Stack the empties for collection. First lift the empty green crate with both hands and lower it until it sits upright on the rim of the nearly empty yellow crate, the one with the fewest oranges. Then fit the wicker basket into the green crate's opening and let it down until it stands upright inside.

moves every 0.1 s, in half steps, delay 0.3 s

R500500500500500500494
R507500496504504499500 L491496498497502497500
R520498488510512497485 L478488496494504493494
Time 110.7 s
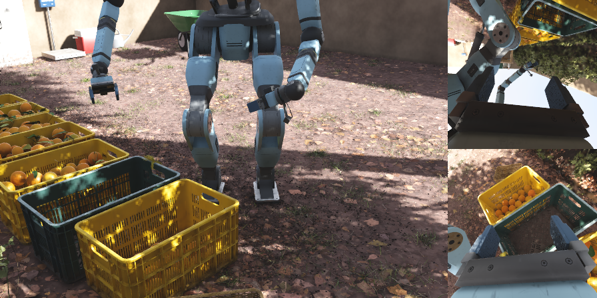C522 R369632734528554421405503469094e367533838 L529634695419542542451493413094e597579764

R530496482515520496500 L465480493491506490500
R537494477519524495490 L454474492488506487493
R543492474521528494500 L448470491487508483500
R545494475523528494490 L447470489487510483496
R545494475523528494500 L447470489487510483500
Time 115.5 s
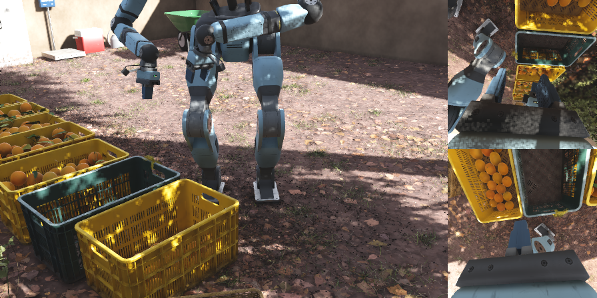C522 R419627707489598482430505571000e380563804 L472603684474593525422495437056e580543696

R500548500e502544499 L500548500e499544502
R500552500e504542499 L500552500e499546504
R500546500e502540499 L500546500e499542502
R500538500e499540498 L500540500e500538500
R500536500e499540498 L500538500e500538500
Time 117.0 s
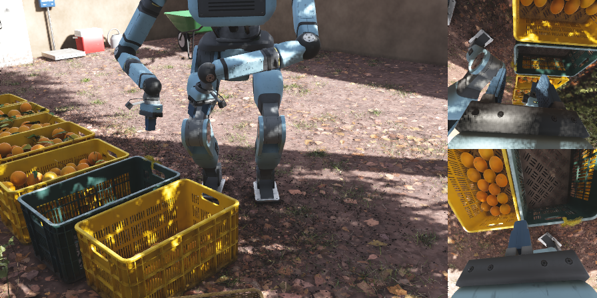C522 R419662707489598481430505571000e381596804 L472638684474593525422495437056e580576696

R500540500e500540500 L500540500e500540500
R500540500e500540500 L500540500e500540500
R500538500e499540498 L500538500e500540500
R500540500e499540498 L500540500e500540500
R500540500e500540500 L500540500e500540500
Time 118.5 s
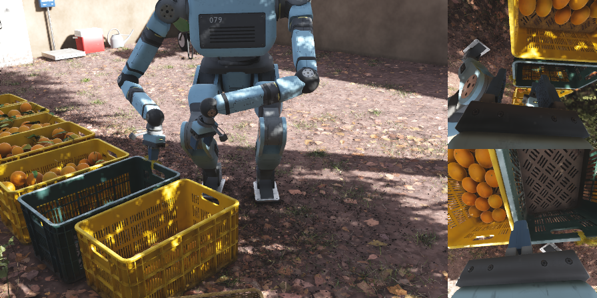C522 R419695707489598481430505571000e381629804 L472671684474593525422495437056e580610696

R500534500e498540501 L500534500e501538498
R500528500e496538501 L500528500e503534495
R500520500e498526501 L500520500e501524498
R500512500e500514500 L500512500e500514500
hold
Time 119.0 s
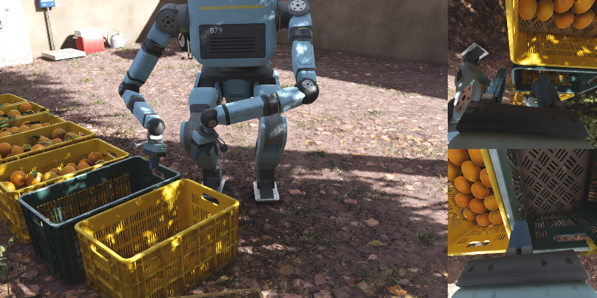C522 R419706707489598482430505571000e381640804 L472682684474593525422495437056e580621696

hold
hold
R502522499
R502540499
R502550499
R501556498
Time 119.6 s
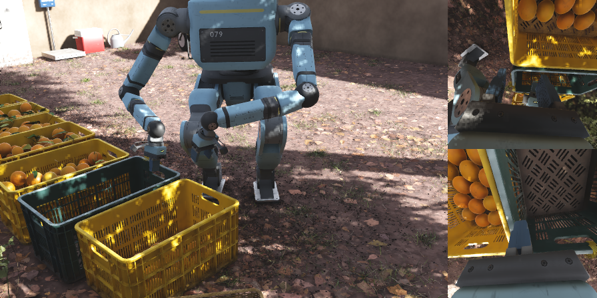C522 R419707707489598481430505571000e380644804 L472684684474593525422495437056e580624695

R503558495
R508552490500502500500
R516534475500506500500e536524478
R523516461500508500500e539526469
R525506456500508500500e536522463
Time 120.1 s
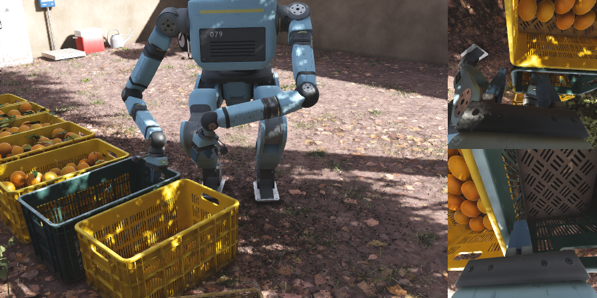C522 R420721707489598482430505571000e384647802 L472684684474593525422495437056e580624695

R528502451498508501500e535522462
R531502446498508499500
R528500451498508499500
R522498459496508499500
R518494466496508499500
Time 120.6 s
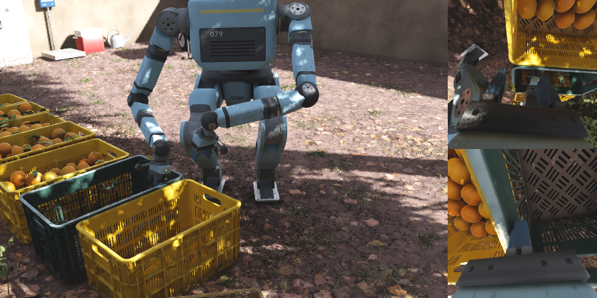C522 R424726699487598484433504575000e392653795 L472684684474593525422495437056e580624696

R505472482496506501500
R493444498
R472424510496502501500
R447426520497502503500e453472533
R423448521e447468535
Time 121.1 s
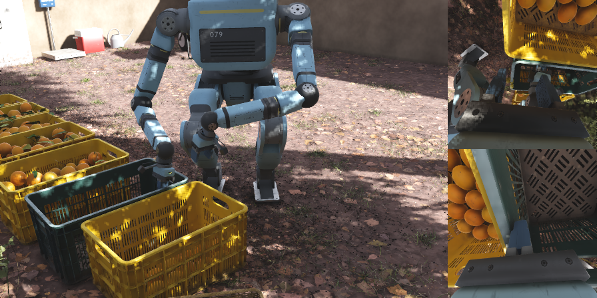C522 R428725693487598483436504577000e396655790 L472684684474593525422495437056e580624695

R403472518499502502510e440462531
R393488512497500503506e441460526
R393494510497500505509e446458523
R393496510e449458520
R393498510499500502507e451458519 L497502503
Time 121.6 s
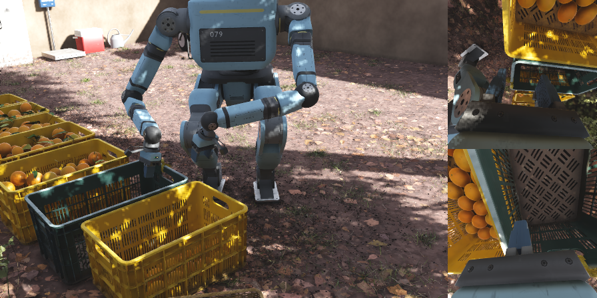C522 R412709696484597481437505578000e383647797 L472684684474593525422495437056e580624695

R393498510497500503500e455458518 L484508519
R393496512497500503506e459458515 L471514537
R393496512499500502500e460458513 L464518549
R393498510499500504506e463460510 L458518553
R395498510497500505500e469464506 L456518553
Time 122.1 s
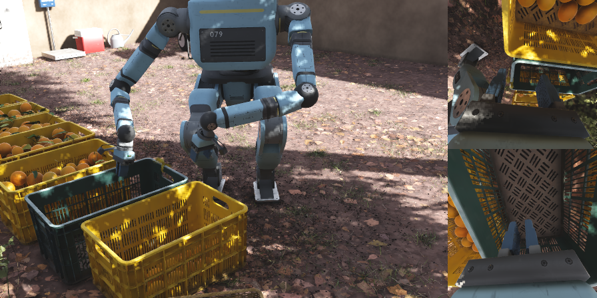C522 R382708699482596478437505578014e369635803 L471685685473593525422495437056e579625696

R395498510497502503506e471464506 L455520556
R393496510497502503500e471466501 L457524555
R395496510497500503504e475468499 L458528551
R399498511e480472495 L460536550
R408498510499500504500 L464542545
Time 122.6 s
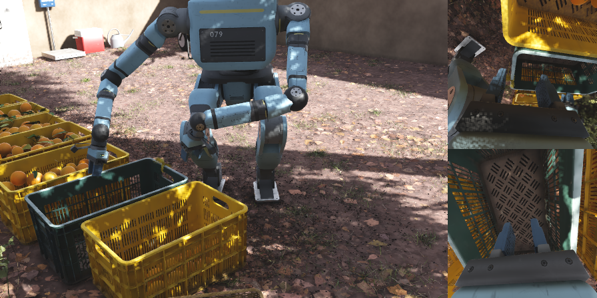C522 R352707702479595476437505578032e359624805 L459690700474593525422495437056e569629701

R419498507 L471544537
R431498506499500502500 L477542529e469506517
R448498506 L483536521e475500507
R462498504499500502500 L491528513e482496501
R480500501 L496516507e489494499
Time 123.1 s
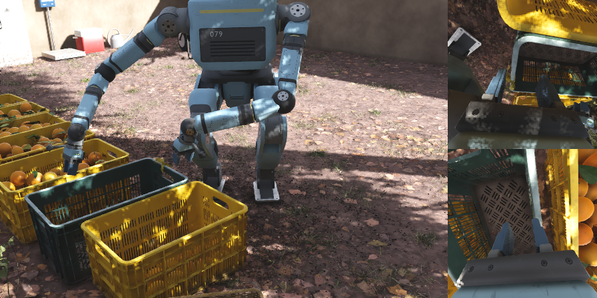C522 R325707705476594475437505578036e354617804 L449700713474593525422495437056e558634709

L498504501e495496497
Le499500498
hold
hold
R500500500 L500500500e494482485
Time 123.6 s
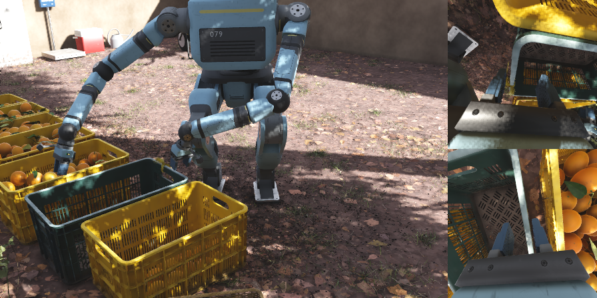C522 R316706705475593474437505578036e352616802 L446706716474593525422495437056e554633709

Le487464468
R500500500 Le484458465
Le483458467
R503510503 L502510501502500499491e484472479
R506532509 L508528506504500499500e492500502
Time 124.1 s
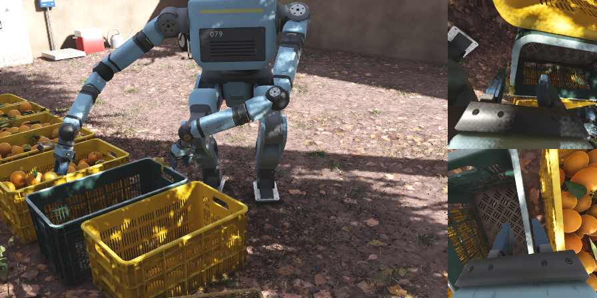C522 R317706705475593474437505578036e352616802 L446707716474593525422495437056e552630706

R506534509 L506530509504500499500e493500504
R503516503 Le479470485
Le467446471
L500500500e464438473
Le461440477
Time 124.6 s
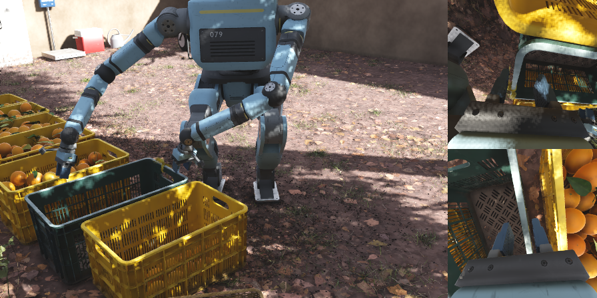C522 R318711707475593474437505578036e354618802 L447711717474593527423497437047e549624702

Le460442484
Le458442489
Le455446495
R503518503 L502514501502500499500
R506544509 L505538505504500501500e509544518
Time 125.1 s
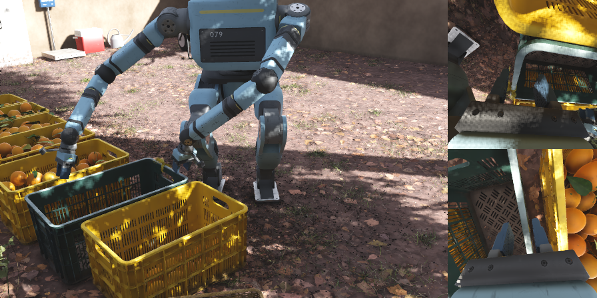C522 R318712707475593474437505578036e354619802 L447711717474593527423496437047e539609696

R506556507500498500500 L506550507e524570527
R503550503 L503546503502500499500e521566532
R500540500 L502538499e510548528
R500532500 L500530500
R500518500 L500518500
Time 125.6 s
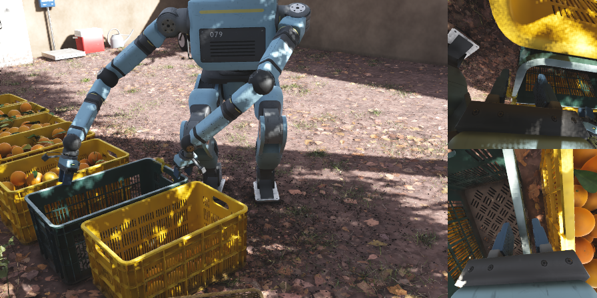C522 R319721708475593474436505577036e357623800 L448719718474592529423498437047e536611699

hold
hold
R500500500500500500464 L500500500500500500460
L500500500500500500460
L500500500500500500460
L500500500500500500460
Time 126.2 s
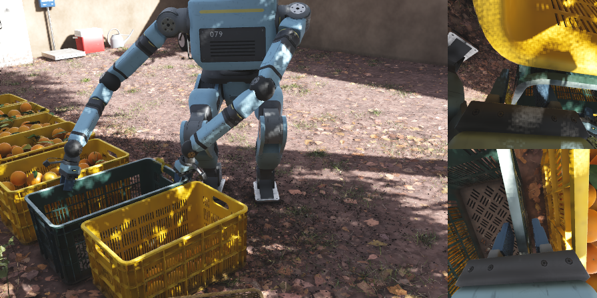C522 R319726708475593474436505577036e360627797 L448725718474592529423498437047e537618703

hold
hold
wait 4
R501486502 L498484499e508496492
R501466502 L497464497e518494483
R497442497 L495444497e527488476
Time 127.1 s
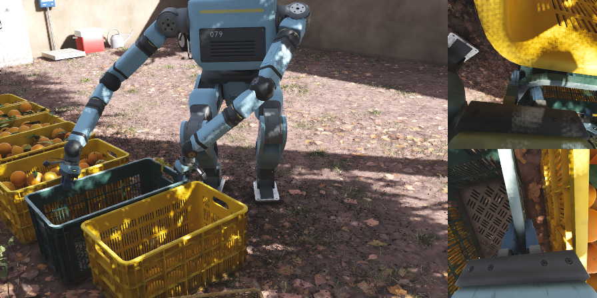C522 R319726708475593474437505577014e360627797 L448725718474592529422498437015e537618703

R495422491 L493430496e531488475
R493410489 L489420490496498501500e535490476
R491396490 L488410487e532482473
R491392490 L486404487495498503500e520464468
R492398488 L486404487e511450464
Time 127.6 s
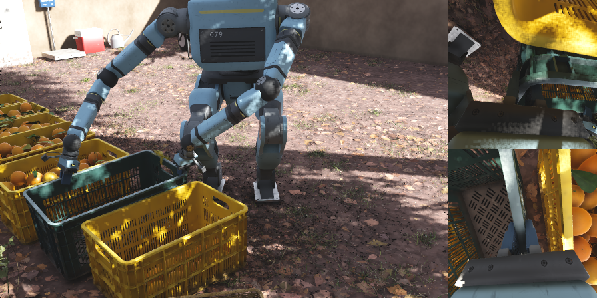C522 R318717708474594477437502578015e356622801 L448715718474592531422499437014e543617699

R493402489 L489404489495498505500e509444462
R496400493e473438516 L489404490e509444464
R497398495495498497500e475434515 L490402494e510444468
R498400494e475428513 L493402496e509444471
R501402496e479434514 L495404495
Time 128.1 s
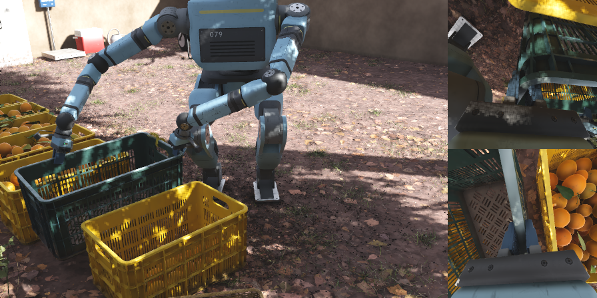C522 R315692706474593476437503578015e346604805 L445690716474592529422498437014e548608691

R501406498e488452518 L495406495
R501412498e496470522 L495414497
R501420498 L495422497
R501430498 L495432497
R502438499 L495438497
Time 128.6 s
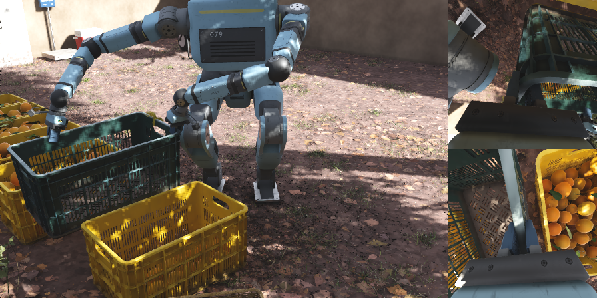C522 R314666705474594476437503578015e340587808 L444665715474592529423497437014e550593684

R502448499 L496448499
R502458499 L495458497
R502474499 L496474499
R502486501
hold
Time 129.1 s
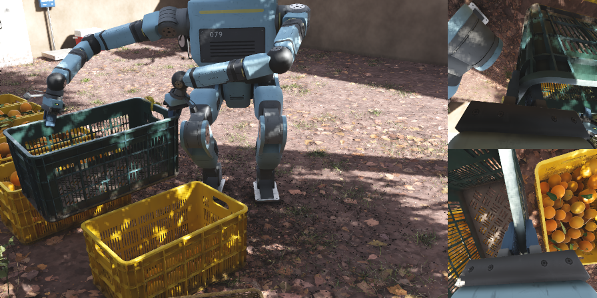C522 R314649704474594476437502578015e340584812 L444648715474592528423497437014e552585680

hold
hold
Re508522508
Re513538511
Re518548512
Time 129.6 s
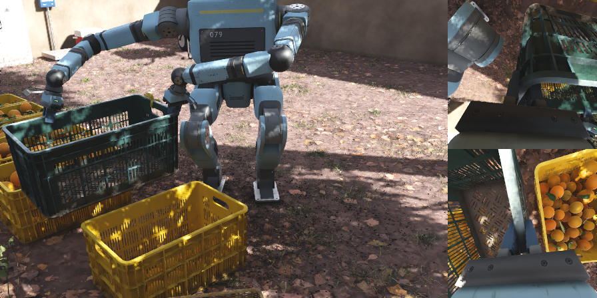C522 R314647704474594476437502578015e341584813 L444646715474592529423497437014e552584680

R504494499e517546510 L499494496
R515492488e510530499 L508488485497500503500
R529490476494500493500 L523480469
R542486462494500491500 L535468453494502502500e541470483
R549484452494500491500 L542458441493502498500e542458480
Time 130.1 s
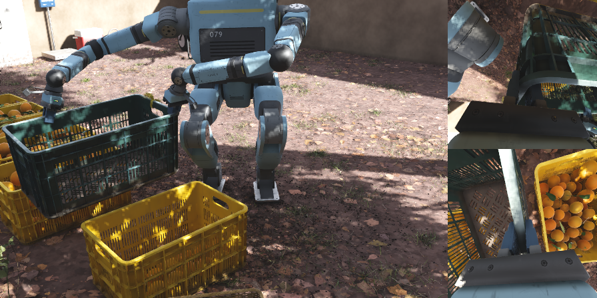C522 R314647704474594476437502578015e343591813 L444645714474592529423498437014e552584680

R555482444493502489500 L548450433495502495500e549454481
R561482440492502488500 L551446428495502495500
R562480438491502488500e495500452 L553444426495502495500
R562480438491502488500e505534451 L552444424495502495500
R561482436490502486500e514558453 L552444424495502495500
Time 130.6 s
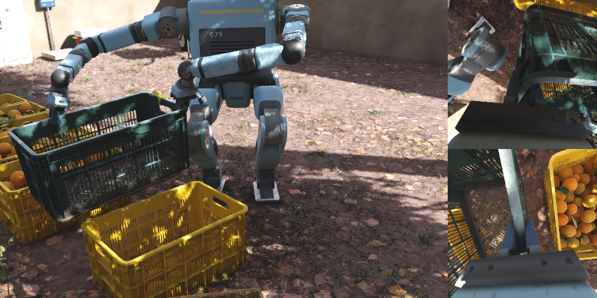C522 R326645692479595476439506579015e339586803 L456636700480594528421501438014e562576676

R565484435492502486500e520566451 L552442424495502495500
R568484436492502486500e523564448 L554442425492502494500
R570486438490502486500e525560448 L555442427492502494500
R571488440492502486500e527554447 L557444427494504493500
R575486440492502486500 L557442429494502493500
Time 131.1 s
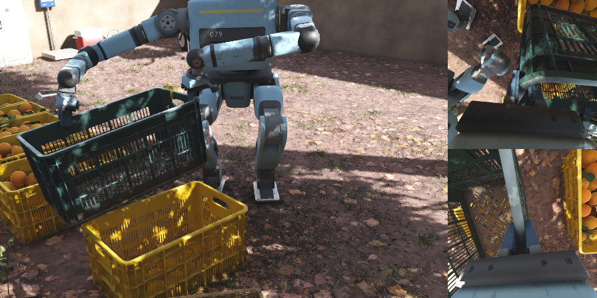C522 R343642675486596475442513581015e341595789 L471622679489595528420508441014e574566673

R577486440490502486500 L560442430494502493500
R578488442490504486500 L560442430492504494500
R580490443491504484500 L558442431494504493500
R581490445491504484500 L558440431494504493500
R585492446491504482500 L558436432494504491500e522454506
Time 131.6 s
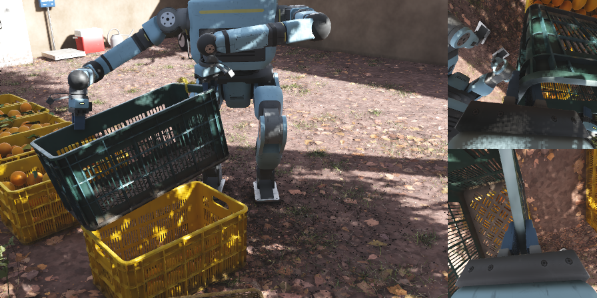C522 R362641659495596473447521582015e349609772 L488608660500597525419515443014e584555673

R587492447491504482500 L559436434494504491500e516452506
R592494448491504482500 L559436434493506489500
R594496450491506482500 L561436434493506489500
R599498453490506480500e558540455 L560436438493506489500
R600500455490506480500e561540459 L559438443495506489500e505452511
